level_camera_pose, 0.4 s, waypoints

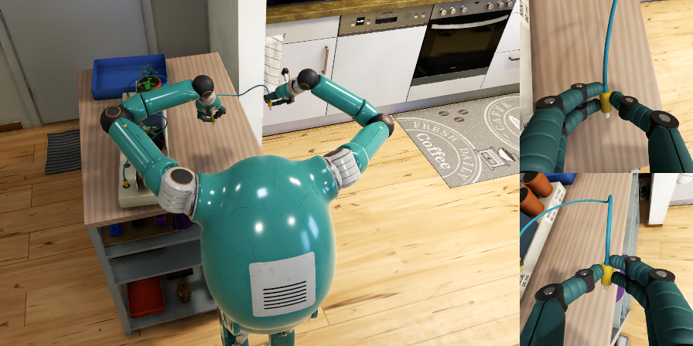R 65 1072 1488, -49 73 47, 84 27 46, 5, tips 0 -11 144, 12 11 146, -12 12 147. L -152 1103 1425, 5 88 46, 99 -9 5, 6, tips 0 11 144, 12 -11 146, -12 -12 146. Base. Camera 1293, 2 70 71, 100 -2 0
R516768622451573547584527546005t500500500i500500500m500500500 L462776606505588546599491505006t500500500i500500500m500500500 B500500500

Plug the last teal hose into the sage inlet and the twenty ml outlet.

R518747626462558572588501547000t500531481i500476487m500474486 L445754608503567574600496499000t500471482i500523488m500524488
